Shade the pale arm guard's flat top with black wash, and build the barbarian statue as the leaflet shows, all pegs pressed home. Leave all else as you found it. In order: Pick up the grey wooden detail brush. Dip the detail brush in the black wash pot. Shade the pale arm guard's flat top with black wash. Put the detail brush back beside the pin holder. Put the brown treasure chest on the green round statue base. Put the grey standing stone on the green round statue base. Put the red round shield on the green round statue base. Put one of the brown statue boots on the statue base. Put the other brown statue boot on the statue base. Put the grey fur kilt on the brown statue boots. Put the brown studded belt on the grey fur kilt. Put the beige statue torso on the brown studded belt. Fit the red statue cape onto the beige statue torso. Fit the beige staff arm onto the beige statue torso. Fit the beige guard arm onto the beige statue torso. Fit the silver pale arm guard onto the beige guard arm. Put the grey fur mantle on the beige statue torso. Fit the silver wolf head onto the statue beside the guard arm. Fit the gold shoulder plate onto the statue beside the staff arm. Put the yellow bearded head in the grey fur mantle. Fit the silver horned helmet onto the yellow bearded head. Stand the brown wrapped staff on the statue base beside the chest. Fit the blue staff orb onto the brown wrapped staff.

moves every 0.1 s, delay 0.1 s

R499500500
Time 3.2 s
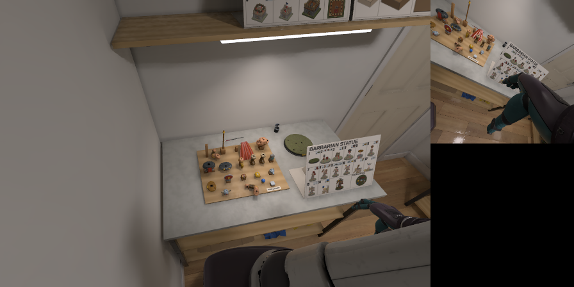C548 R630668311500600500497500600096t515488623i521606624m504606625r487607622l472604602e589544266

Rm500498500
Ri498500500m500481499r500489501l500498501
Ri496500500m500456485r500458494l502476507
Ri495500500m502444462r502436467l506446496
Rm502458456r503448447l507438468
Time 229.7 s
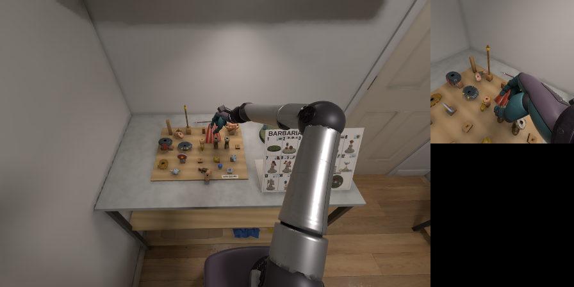C549 R492669418452586486473500596015t515526624i515568626m506544574r490540566l479539559e553578329

B474555499
B477550500
B479544500
B482537499
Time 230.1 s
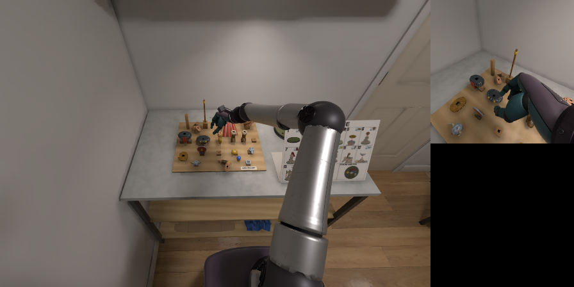C549 R493667422452586486472500596015t515526624i515568626m506544574r490540566l479539559e556577334

B486529499
B490521500
B494513500
hold
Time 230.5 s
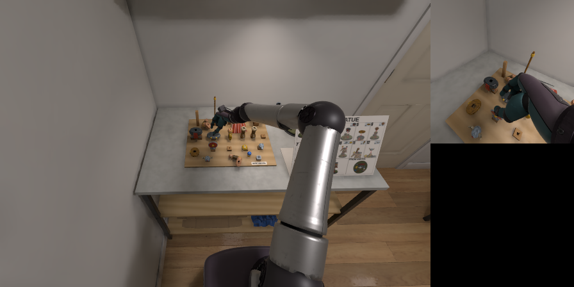C549 R494669418452586485470500595015t515526624i515568626m506544574r490540566l479539559e560579332

hold
hold
hold
hold
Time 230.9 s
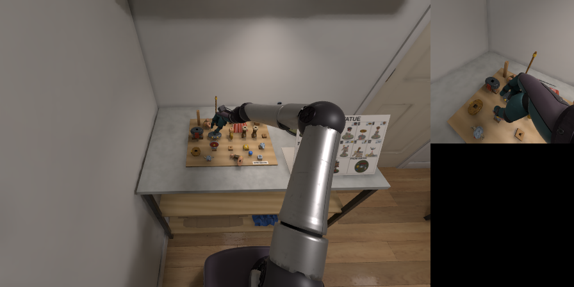C549 R500669421452586486472500596015t515526624i515568626m506544574r490540566l479539559e564579333

R500499499
Rt500495501i500507501m500500506
Rt500482502i503520502m499504525
Rt500470500i506531500m498528545
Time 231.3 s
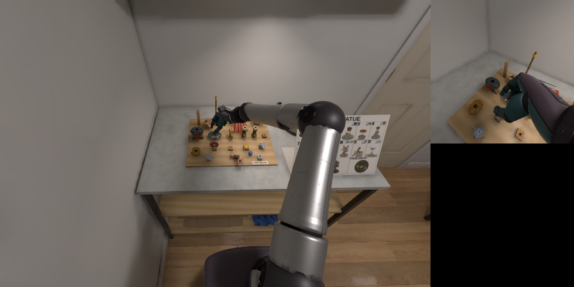C549 R500669421452586486472500596019t515523625i515572626m506543577r490540566l479539559e564579333

Rt501468498i506527498m497552543
Ri506519497m501555526
Rm502537507
Rt500497499m503518500
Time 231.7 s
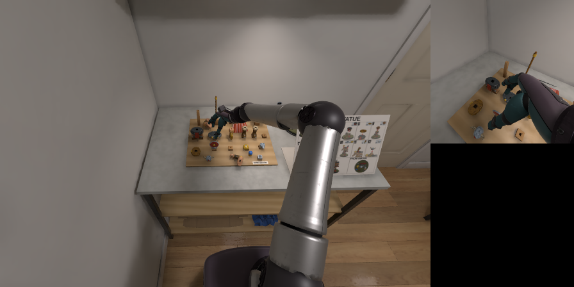C549 R500669421452586486472500596095t515490624i522604625m504596626r490540566l479539559e564579333

hold
hold
hold
hold
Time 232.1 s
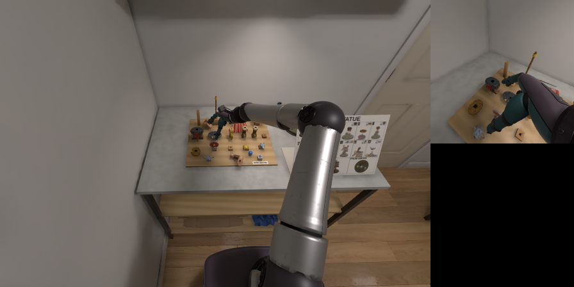C549 R500669421452586486472500596096t515488623i523605625m507606625r490540566l479539559e564579333

hold
hold
hold
hold
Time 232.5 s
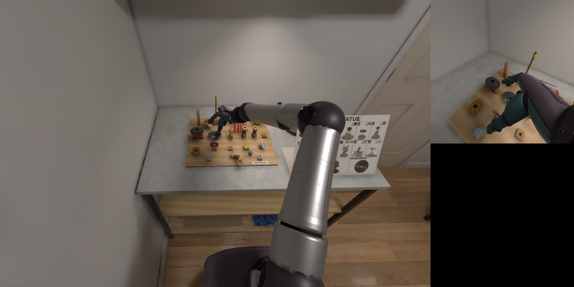C549 R500669421452586486472500596096t515488623i523605625m507607625r490540566l479539559e564579333

hold
hold
hold
hold
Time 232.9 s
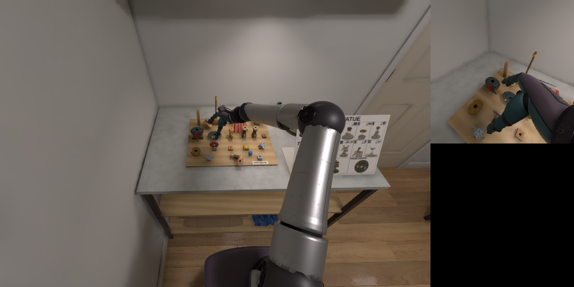C549 R500669421452586486472500596096t515488623i523605625m507607625r490540566l479539559e564579333

hold
R501505498t500514502i500490501m500490500
R502513498t500516502i500488501m500488500
R503526497t500514501i500488500m500489500
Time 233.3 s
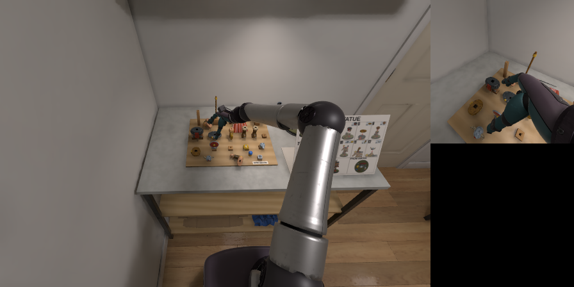C549 R500671421452586486472500596083t515499625i523596626m507599626r490540566l479539559e565580334

R504535497t500509500i500491500m500488500
R504541497t499509500i500490500m500488500
R504540497t499511500i500489500m500488500
R503534497t500510500i500490500m500488500
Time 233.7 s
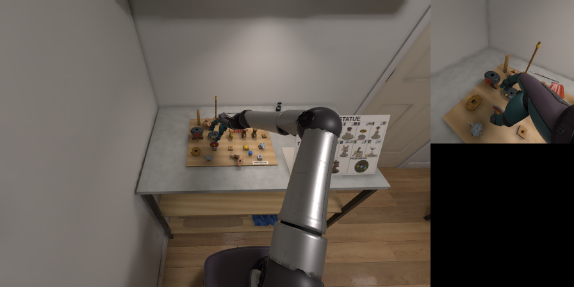C549 R501681420452586486472500596062t515509625i523585626m507586626r490540566l479539559e568588337

R502527498t500508500i500489500m500488500
R501518498t500508500i500488500m500488500
R500511499t500510500i500488500m500489500
Rt500510500i500493500m500494500
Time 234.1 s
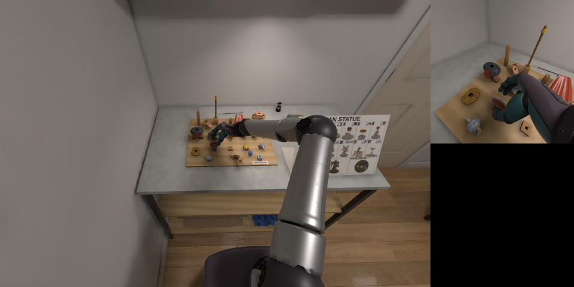C549 R501691420452586486472500596033t515521625i523569626m507570626r490540566l479539559e569594338

Rt500505499i500496499m500496499
Rt500503499i500498499m500498499
Ri500499500m500499500
Rt500501500
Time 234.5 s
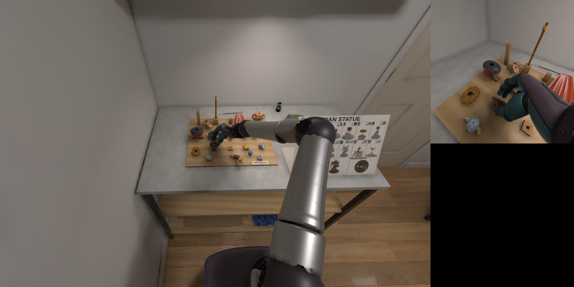C549 R501691420452586486472500596023t515528624i523565625m507566625r490540566l479539559e569595339

hold
R500499499500500499500
R500499499500500497500
R499499499500500493500
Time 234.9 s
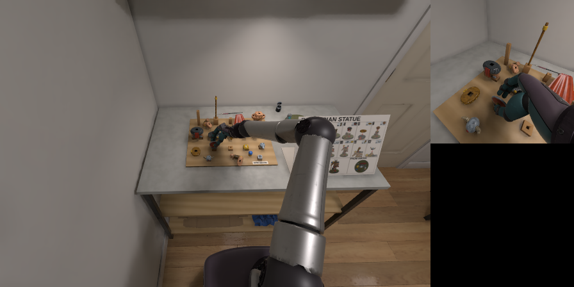C549 R501691420452587486472500596023t515528624i523565626m507566625r490540566l479539559e568594339

R498499498500499488500
R497499498500499483500
R496498499501499480500
R496497499501500478500
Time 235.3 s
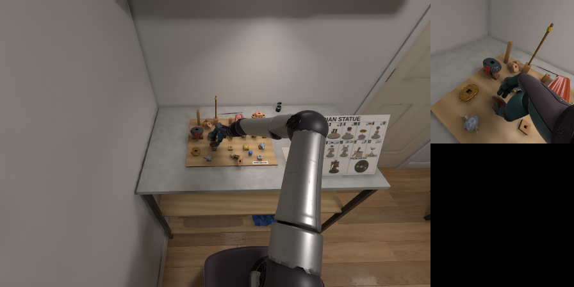C549 R501692420468593485472505596022t515528624i523565626m507566625r490540566l479539559e555586339

R496497500501500479500
R497496500501500482500
R498497500501500486500
R500498499501500491500
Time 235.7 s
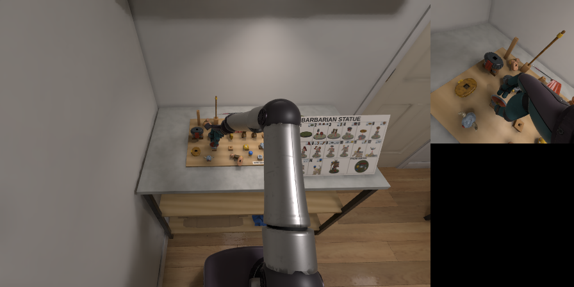C549 R501691420486598486473510596022t515528624i523565626m507566625r490540566l479539559e536579338

R500498499500500494500
hold
hold
hold
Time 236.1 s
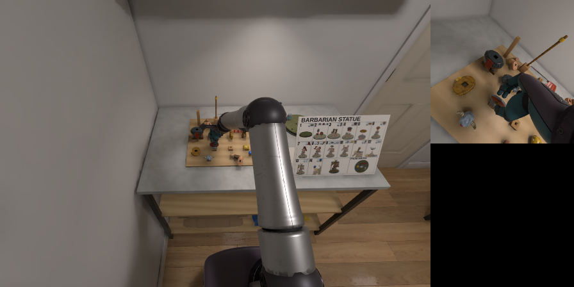C549 R501691420493599486474512596022t515528624i523565626m507566625r490540566l479539559e531578337

hold
Rt500505500i500494500m500495500
hold
Rt500505500i500494500m500495500
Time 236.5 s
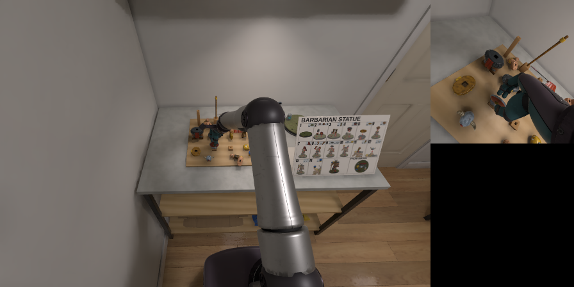C549 R501691420494599486474512596018t515530624i523562626m507564626r490540566l479539559e531578337

Rt500504500i500494500m500494500
Rt500504500i500494500m500495500
Rt500504500i500494500m500494500
Rt500505500i500494500m500494500
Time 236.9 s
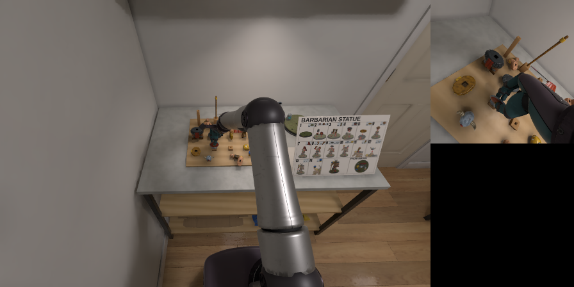C549 R501691420494599486474512596006t515535625i524556626m507557626r490540566l479539559e531578337

Rt500500499i500498499m500494500
Rt500505499i499495498m500499499
Rt501512496i498492497m499497497r500500498l500500498
Rt502519493i498490496m499496496r500500497
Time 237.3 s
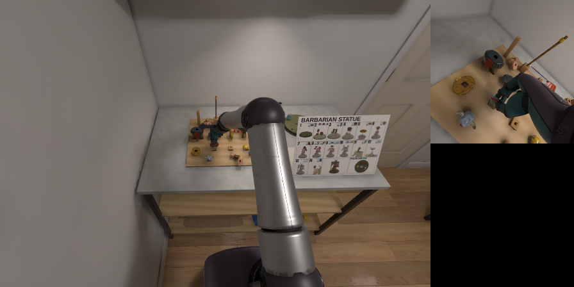C549 R501691420494599486474512596002t515536625i524554626m506553625r490540565l479540559e531578337

Ri497489496m499494497l501500497
Ri497488495r500500497
Rt501516494m500493497r500500497l501501498
Rl500500498
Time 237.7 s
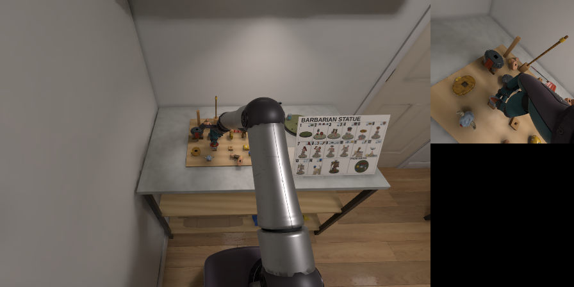C549 R501691420493599486474512596001t515538624i524554626m506553625r490540562l479540556e531578337

Rm500494497r500500497l500500498
R501498499
R501493499r500501497l500501498
R501486499
